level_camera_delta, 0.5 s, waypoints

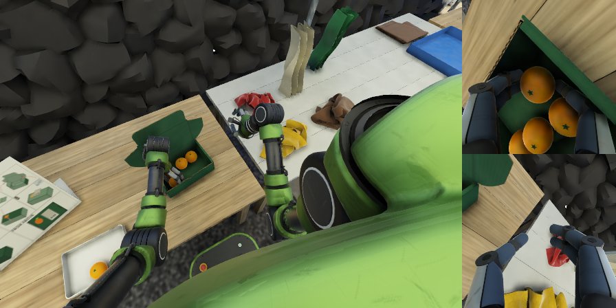R 17 649 538, -38 56 74, 32 -67 67, 34, tips 0 -26 146, 12 25 146, -12 25 147. L -263 833 327, 31 90 -30, -89 39 24, 48, tips 0 32 145, 12 -33 147, -12 -34 146. Base. Head -29 60. Camera 1669, 0 87 49, 100 0 0

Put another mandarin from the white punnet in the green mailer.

R500500500500500500501t500500500i500500501m500500500 L500501500500500500505t500503500i500497500m500497500 B500500500
